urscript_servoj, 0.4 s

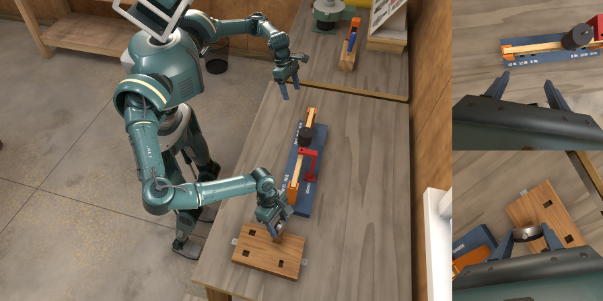R joints 70 57 -83 95 -121 71 62, 540 -333 113, 34 -12 -93, -33 -95 0, 55. L joints 66 54 -58 122 -111 90 41, 455 195 240, 35 -13 -93, -34 -94 1, 72. Torso joints 484. Base. Camera 592 -898 1128, -24 61 -75, 94 33 -4
servoj([1.2221, 0.9931, -1.4506, 1.6641, -2.1076, 1.2311, 1.0898]) # right
rq_move(128) # right
servoj([1.1440, 0.9408, -1.0151, 2.1213, -1.9320, 1.5787, 0.7141]) # left
rq_move(89) # left
set_torso([0.484])
set_base([0.000, 0.000, 0.0000])

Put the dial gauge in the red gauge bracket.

servoj([1.2839, 1.0089, -1.4112, 1.6988, -2.0562, 1.3174, 1.0675]) # right
rq_move(151) # right
set_base([0.000, 0.000, 0.0002])
